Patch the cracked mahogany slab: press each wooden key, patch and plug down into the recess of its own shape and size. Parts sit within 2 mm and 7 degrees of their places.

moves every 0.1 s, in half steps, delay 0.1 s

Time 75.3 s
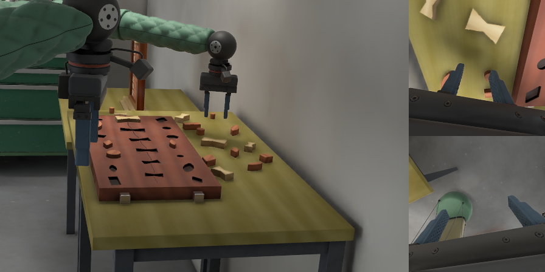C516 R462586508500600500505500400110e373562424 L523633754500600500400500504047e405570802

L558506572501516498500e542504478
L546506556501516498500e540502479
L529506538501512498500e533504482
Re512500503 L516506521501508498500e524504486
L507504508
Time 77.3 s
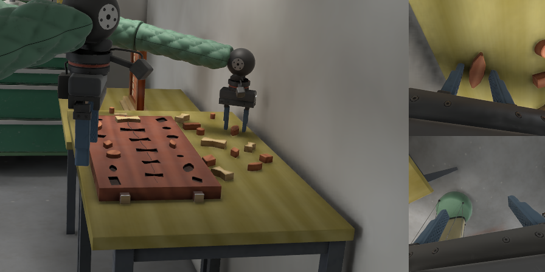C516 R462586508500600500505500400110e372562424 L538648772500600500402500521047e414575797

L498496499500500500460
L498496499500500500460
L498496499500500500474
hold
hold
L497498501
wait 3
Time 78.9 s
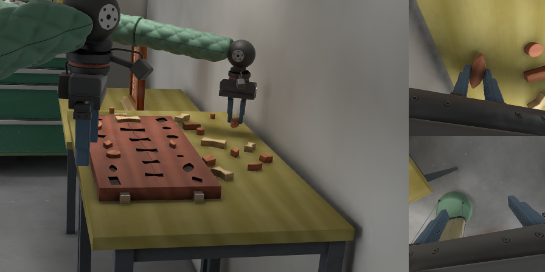C516 R462586508500600500505500400110e372562424 L537639769500600500402500521024e413572798

L469448401499496502500
L466464395499496502500
L466482391499496502500e524498486
L464492387500496500500e524498486
L464496387e528502484
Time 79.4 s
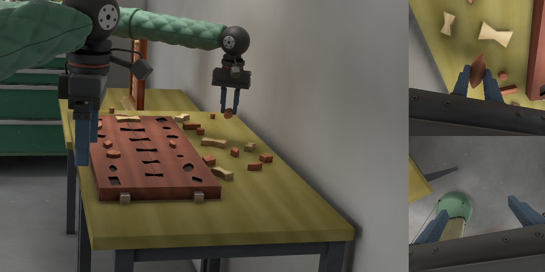C516 R462586508500600500505500400110e373562424 L530628745500600500402500517024e414569797

L463498389500496500500e532508481
L464498387e539504476
L464498390499496502500
L464498387497496501500
L464498390
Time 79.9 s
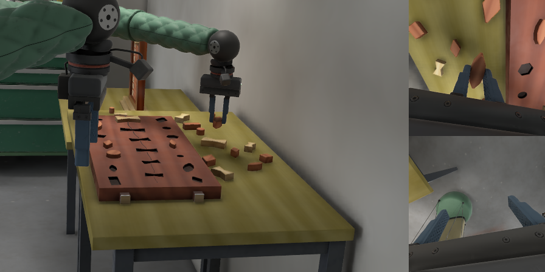C516 R462586508500600500505500400110e373562424 L521627716500600501401500514024e421569793

L464498390500496500500e549502466
L463496389500496500500
L464498390500496500500
L463502389497496501500
L464502390497496501500e560510447
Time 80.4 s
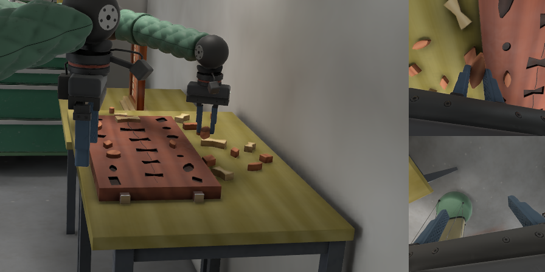C516 R462586507500600500505500400110e373562424 L512627687500600501401500511024e432570785

L465504392500496500500e563506442
L471504410500496500500e556504447
L475508428
L483506453498498499500
L489506475
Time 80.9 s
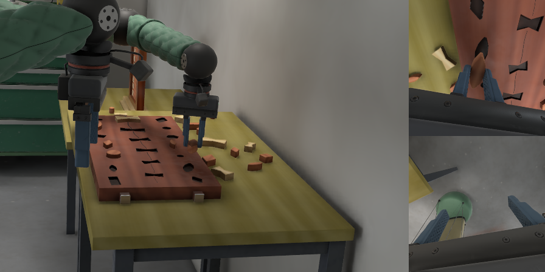C516 R462586507500600500505500400110e373563424 L504629662500600501400500507024e445572773

L493504492
hold
L497496501
hold
L497500501
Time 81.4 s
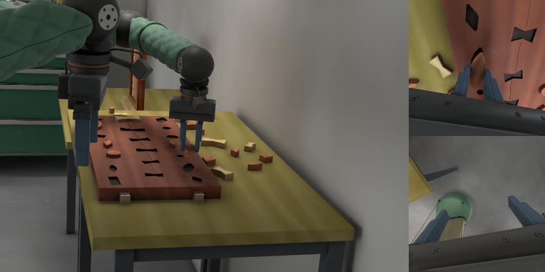C516 R462586508500600500505500400110e373563424 L503630658500600500400500507024e447572771

L499516502500498500500
L499532502
L498538503500498500500
L498534503
L499526502
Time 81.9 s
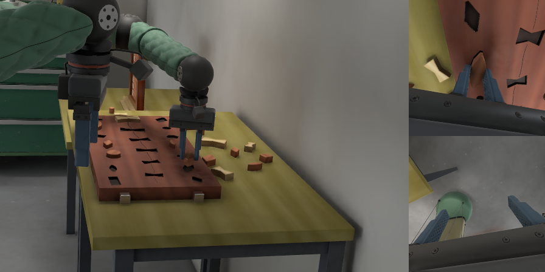C516 R462586507500600500505500400110e373563424 L503637658500600500400500505024e447575771

L497520501
L497520501
L497528501
L499534502
L499540502
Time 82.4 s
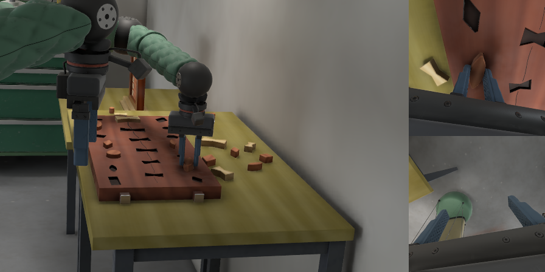C516 R462586507500600500505500400110e373562424 L503640658501600500400501505024e447578771

L499540502
hold
hold
hold
L500518500
L500502500501500503513e506498494
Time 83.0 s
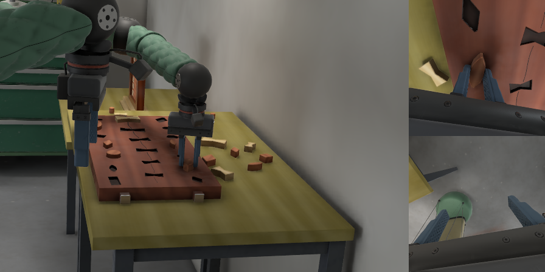C516 R462586507500600500505500400110e374563424 L503641658501600500400501506024e447578771

L498498499e506496494
L498496499e506498494
Le504498498
L494490503
L496482502
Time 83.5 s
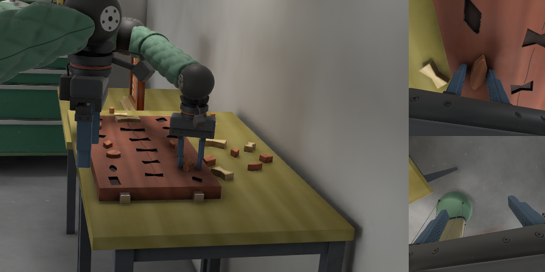C516 R463586507500600500505500400110e373562424 L504641658500600500400500506037e448577771

L499474502
L499472502
L497476501
L497486501
hold
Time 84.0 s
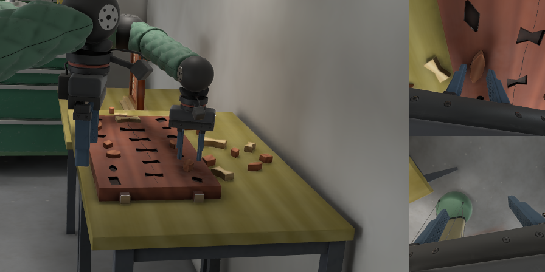C516 R462586507500600500505500400110e373563424 L503636658500600501400500506037e447575771

hold
L499498502498500499462
hold
hold
hold
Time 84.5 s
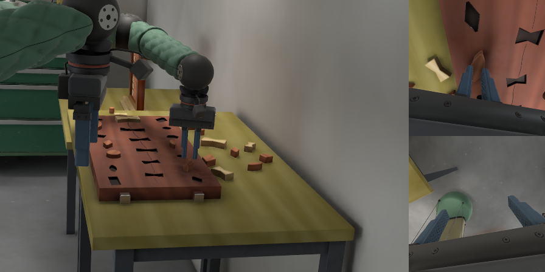C516 R462586507500600500505500400110e373563424 L503635658500600500400500506005e447575771

hold
hold
L496502502
L496512502
L496522502
L499526502
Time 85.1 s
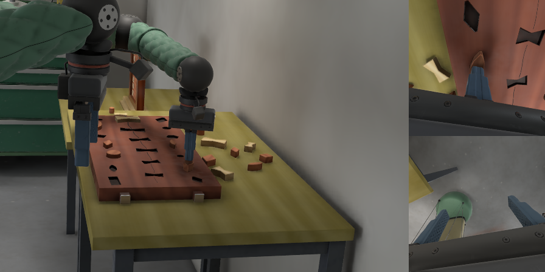C516 R462586507500600500505500400110e373563424 L503637658500600500400500506000e447576771

L499528502
L499538502
L499542502
hold
L499542502
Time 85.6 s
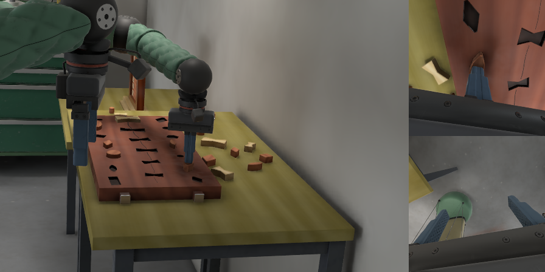C516 R462586507500600500505500400110e373562424 L503638658501600499400501506000e447577771

hold
L498542503503498502500
hold
hold
L499520502
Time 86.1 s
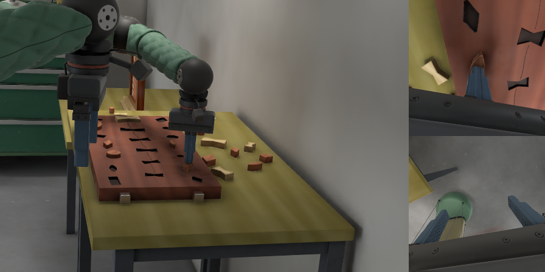C516 R462586507500600500505500400110e374562424 L503638658500600499400500506000e447577771

L499500502e508490493
Re502500501 L499490502e506488494
L498482499
L493484480
L490490465
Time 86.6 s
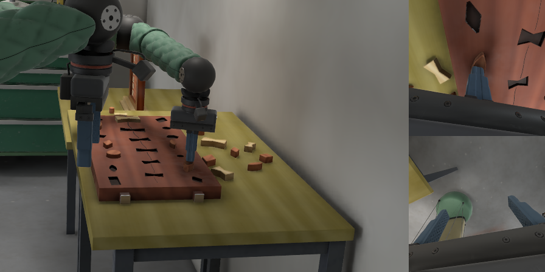C516 R463586507500600500505500400110e373563424 L504636657499600500400499505000e448576771

L494500471
L500510488
L499522502
L498528503
L496534502
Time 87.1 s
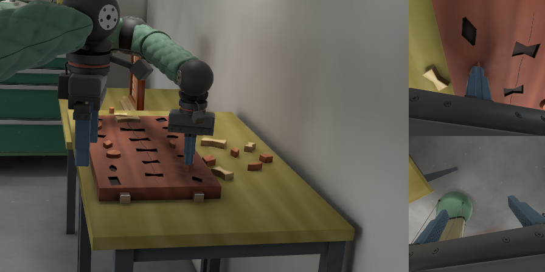C516 R462586507500600500505500400110e373562424 L503638652500600500400500505000e451577767

L498544503
L498546503
hold
hold
hold
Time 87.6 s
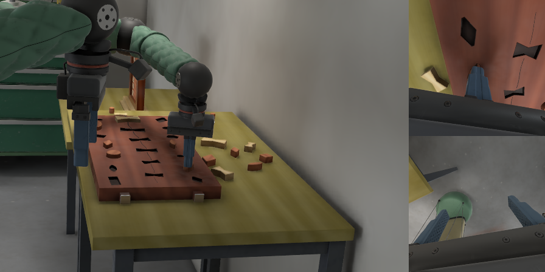C516 R462586507500600500505500400110e374562424 L503639652500600500400500505000e451578767

L498516503
L498498503e503494499
L498484503
L496472507
L484466528
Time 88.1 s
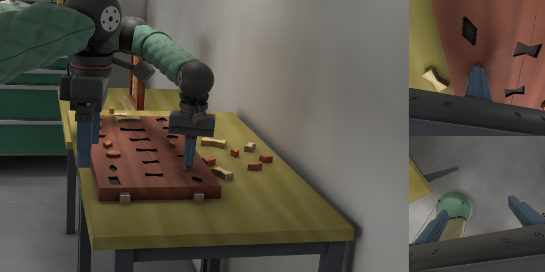C516 R463587508500600500505500400110e374563424 L503638653499600500400499505000e451577767

L471470555499500497537
L462480582
L457488595500498500500
L455494603e419494573
L453496607e413488570
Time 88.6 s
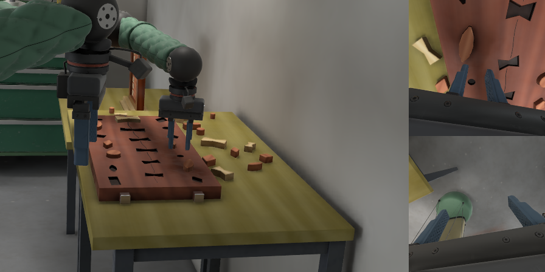C516 R462586508500600500505500400110e373563424 L495632670500600500400500504037e439574780

L453498607500498500500
L452500604
L454498605500498500500
L455498603
L454500605500496500500
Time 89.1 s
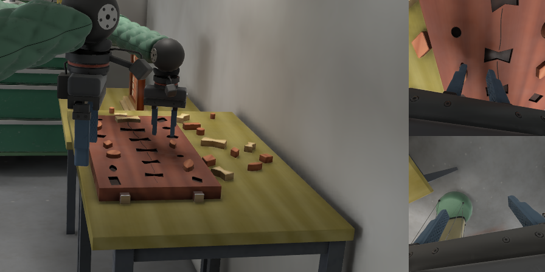C516 R462586507500600500505500400110e373563424 L483632696501600500400501503037e413572798

L451500606e393490545
L452498608e392488539
L454498605502498501500e395492534
L453500602e399492527
L453498602
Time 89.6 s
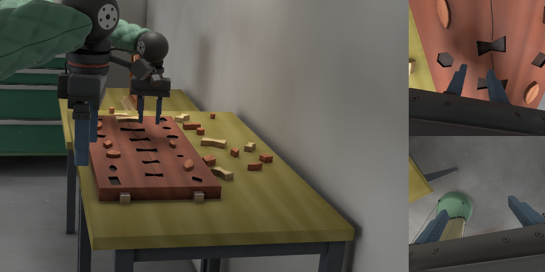C516 R462586508500600500505500400110e373563424 L472632723500600500400500501037e383570810

L453498607500498500500
L452498604
L452498604500498500500
L456498601500498500500
L455498603
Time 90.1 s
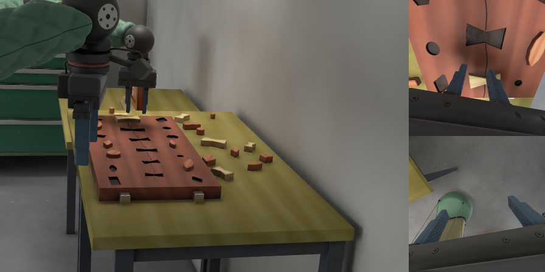C516 R462586508500600500505500400110e373563424 L460632750500600500400500499037e354567815

L453498602502498501500
L453498602
L454500600500498500500e425496494
L454500605e427500490
L454500605500498500500
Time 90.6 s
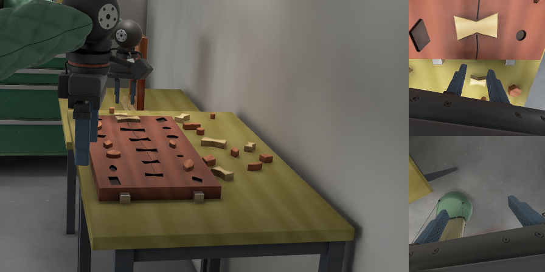C516 R462586508500600500505500400110e373563424 L448633777500600500400500498037e330565814

L454502600
L455504599502496501500
L460504585e459498490
L468506567e467502493
L477506544
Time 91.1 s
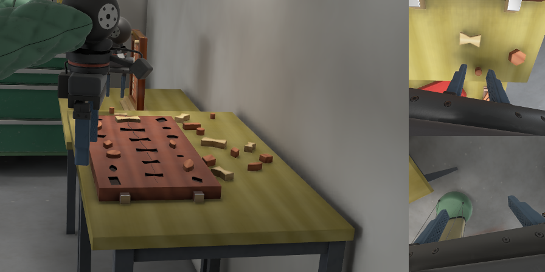C516 R462586508500600500505500400110e374563424 L438634801500600500400500496037e314563810

L488504525
L493502512
hold
hold
hold
hold
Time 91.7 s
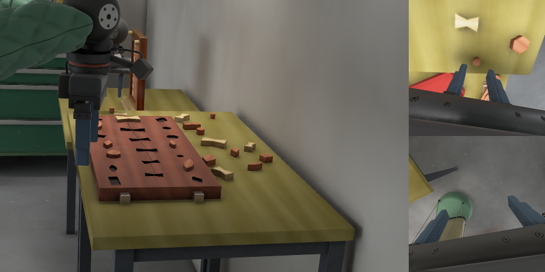C516 R462586508500600500505500400110e374563424 L435636806500600500400500496037e311563809

L499512497500498500500
L499526497
L498538499
L498540499
L498536499
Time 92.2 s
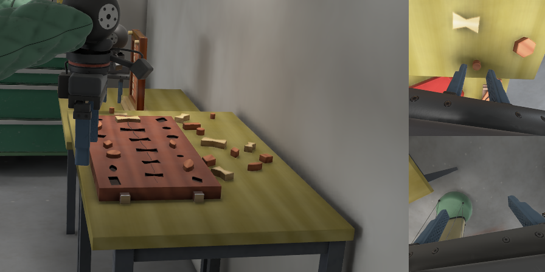C516 R462586508500600500505500400110e374563424 L435642806499600500400499495037e312563810

L499526497
L498516499
L498506499
hold
L499498497
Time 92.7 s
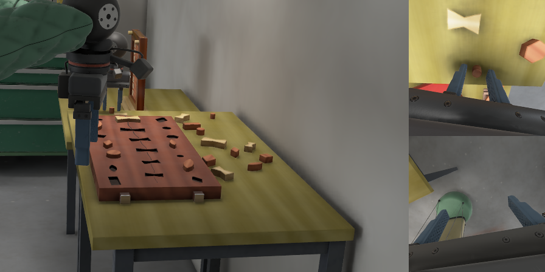C516 R462586508500600500505500400110e374563424 L435647806499600500400499495037e313562810

L499498497501500498463
hold
hold
hold
L498496499
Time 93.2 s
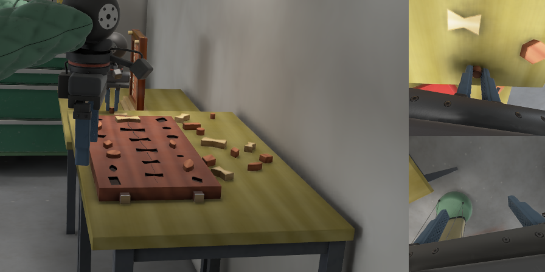C516 R462586508500600500505500400110e374563424 L436648806500600500400500495016e313562810

hold
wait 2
L498484499
L498470496e500508500
L497454485500494500500
L497444468500488500500
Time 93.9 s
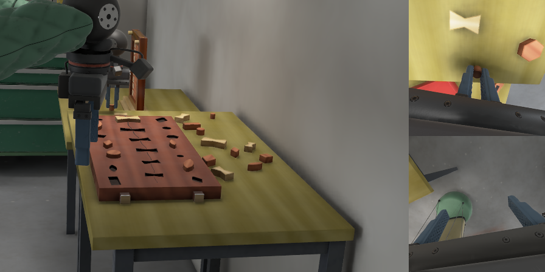C516 R462586508500600500505500400110e374563424 L435644806500600500400500495015e312563810

L495442444500482500500
L494446423500478500500
L493458408500476500500e508504502
L492468401497474501500e511508504
L493482399497474501500e522506506
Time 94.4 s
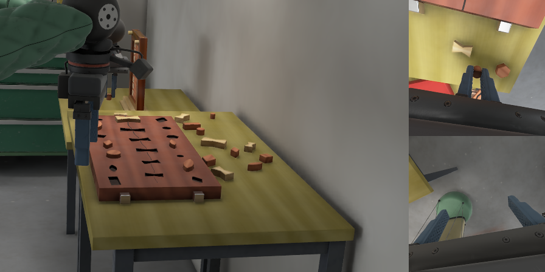C516 R462586508500600500505500400110e374563424 L435632788500600501403500477015e311563809

L493490399500476500500e530504508
L494496395500476500500
L495498400498476499500
L494504414498476499500
L493504432500478500500
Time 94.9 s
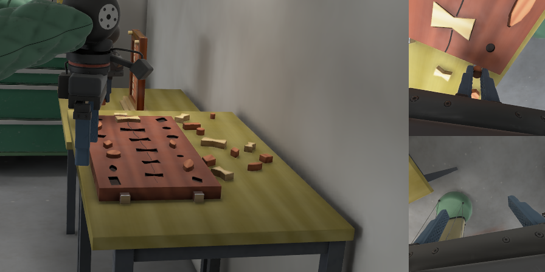C516 R462586508500600500505500400110e374562424 L433631763500600500410500456015e317564811

L495506456499482502500
L497506473499488502500
L498504487498494499500
L498500496
hold
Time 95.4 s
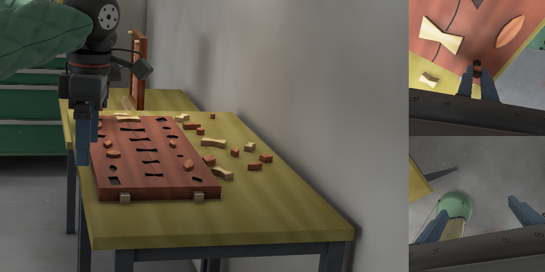C516 R462586508500600500505500400110e374562424 L433632754500600500416500446015e322564812

hold
L500512500
L499526502
L497530501e513506501
L497524501e511508502
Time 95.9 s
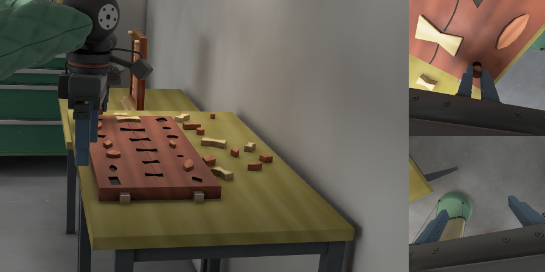C516 R462586508500600500505500400110e373562424 L433636755500600500416500446015e322563812

L498520499
L500516500
L498522499
L497526501
L497528501
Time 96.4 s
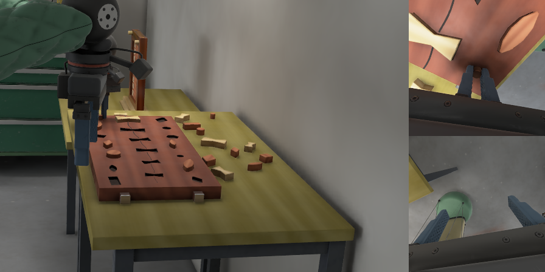C516 R462586508500600500505500400110e374562424 L433641754500600500416500446015e323564812

L497528501
L497530501
hold
hold
L497512501
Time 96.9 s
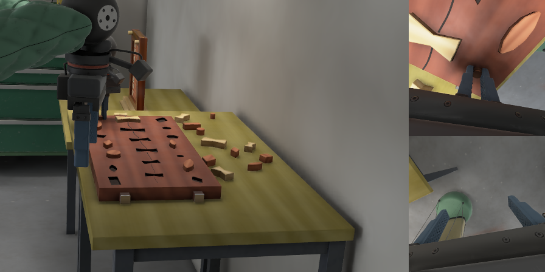C516 R462586507500600500505500400110e374562424 L433641754500600500416500446015e323564812

L497498501
L497496501
hold
hold
hold
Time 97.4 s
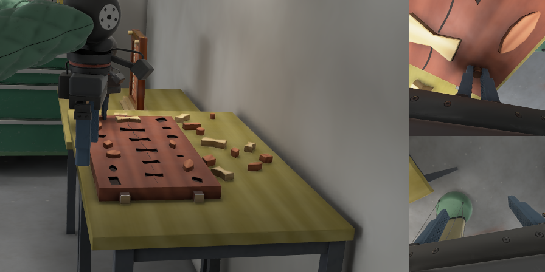C516 R462586508500600500505500400110e374563424 L433641754500600500416500446015e323564812

L497498501
L497500501502500501513
hold
hold
L498500499
L498498499
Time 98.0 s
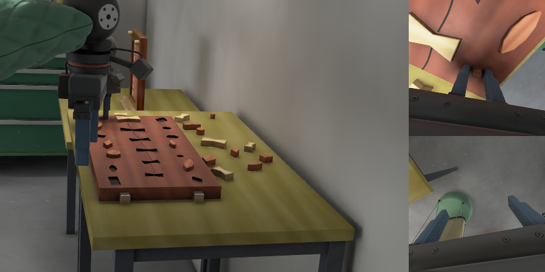C516 R462586508500600500505500400110e374563424 L433642755500600500416500446028e323564812

L498488499
L497476501
L493464512500504500500
L485460526498508499524
L476470551500512500500e450500490
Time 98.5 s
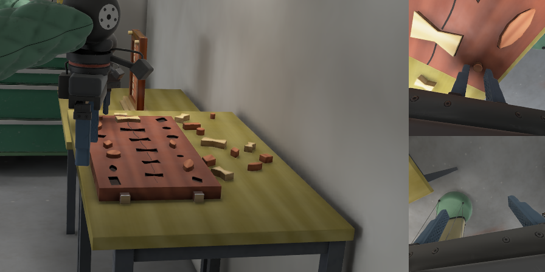C516 R462586508500600500505500400110e374563424 L432637756500600500415500447028e322563812

L465482572500516500500e436500484
L461492584500518500500e433496480
L459498587500518500500e429492480
L460500585500518500500e436494479
L463498580500518500500e446490481
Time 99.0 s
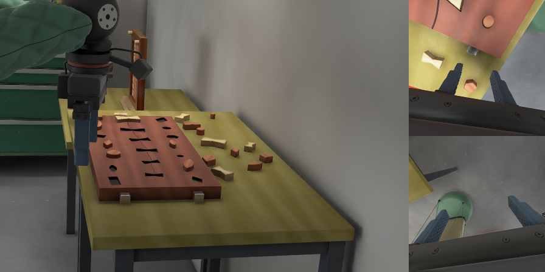C516 R462586508500600500505500400110e374563424 L424634775500600500408500460052e304562807

L466502571500518500500e459492483
L473502556501516498500e471498486
L481504537503512499500
L487504523502508501500
L493502508
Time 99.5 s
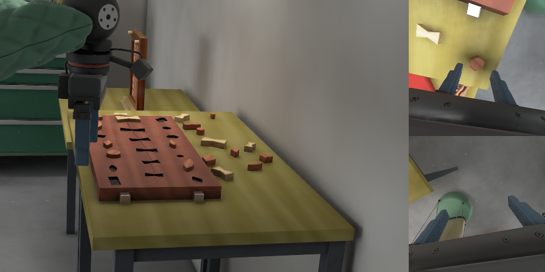C516 R462586508500600500505500400110e374563424 L417635790500600500404500473052e293561803

hold
L498498499
hold
Re500490500 L498500499e507488504
L498512499
L500526500
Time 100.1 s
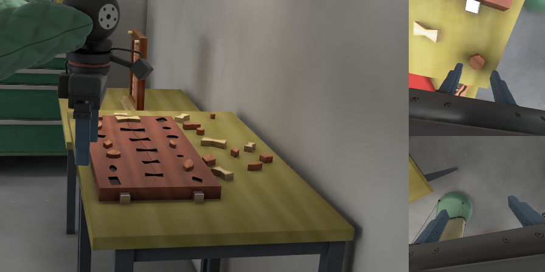C516 R462586508500600500505500400110e374563424 L416636791500600500403500474052e293560803

L500540500
L500540500
L498536499
L497526498e507506504
L497514498
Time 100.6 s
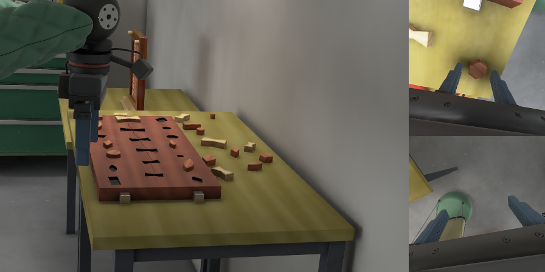C516 R462586508500600500505500400110e374562424 L417646791499600500403499474052e296558804

L498506499
hold
hold
L498498499501500498460
L498498499501500498460
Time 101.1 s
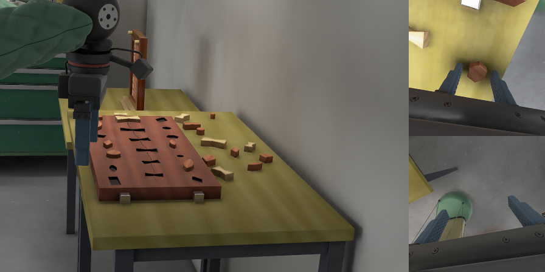C516 R462586508500600500505500400110e373562424 L417647791500600500403500474052e296559804

L498498499500500500460
hold
L498496499500500500469
hold
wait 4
L498486499
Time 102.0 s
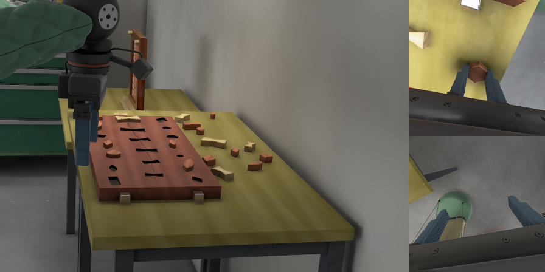C516 R462586508500600500505500400110e374562424 L417647791500600500403500474030e296559804

L501470498
L508450491500502500500
L518438480500506500500
L538432462500508500500e539512516
L556436447500510500500e562518524
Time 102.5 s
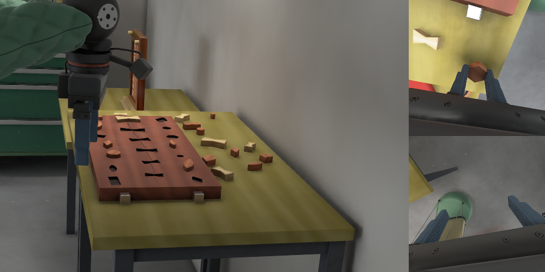C516 R462586508500600500505500400110e373562424 L419637788500600500403500476030e296559804

L570448434500512500500
L573464429500514500500
L578476425500514500500
L578488425498512499500
L582494422498512499500
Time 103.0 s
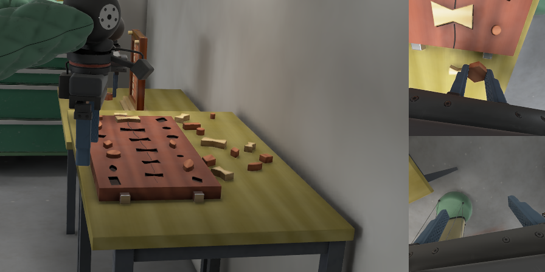C516 R462586508500600500505500400110e374562424 L438628771500600500401500487030e316562811

L581496424500512500500
L579498423500512500500
L578498425500512500500
L578496425501514498500
L578496425501514498500e630512494
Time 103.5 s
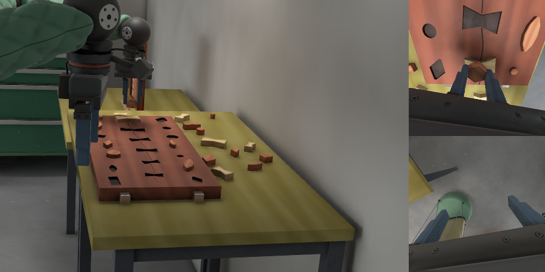C516 R462586508500600500505500400110e373562424 L459627752499600500400499498030e347565815

L581498424498512499500e632508488
L579500427498512499500
L578502425501512498500
L575502426501512498500
L566504437500512500500
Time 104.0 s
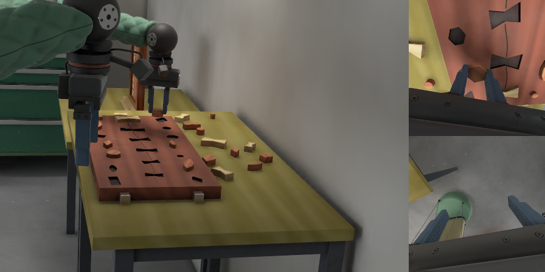C516 R462586508500600500505500400110e373562424 L480628732500600501400500509030e378568811

L550506453498512499500
L531508470498508499500
L517506482
L507504492500502500500
hold
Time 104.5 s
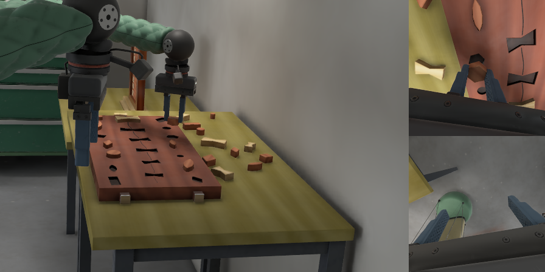C516 R462586508500600500505500400110e373562424 L490630723500600500401500516030e395570806

hold
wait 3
L496498502
hold
hold
hold
